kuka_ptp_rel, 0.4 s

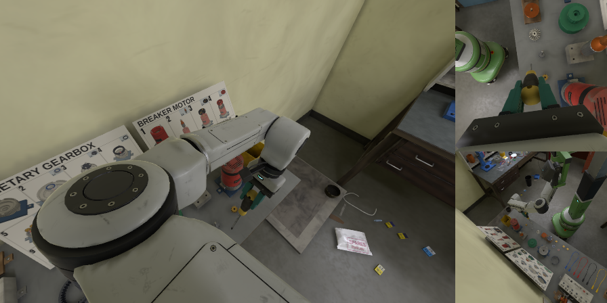R joints -55 84 109 102 -78 -97 3, 698 102 175, -25 34 -91, 79 61 1, 31. Torso joints 587. Base. Head -6 52. Camera 517 187 651, 61 -6 -79, -10 -99 0

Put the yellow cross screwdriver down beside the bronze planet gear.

PTP_REL {A1 2.09, A2 -5.33, A3 -0.07, A4 -4.04, A5 4.10, A6 5.74, A7 1.92}
GRIP(26.0)
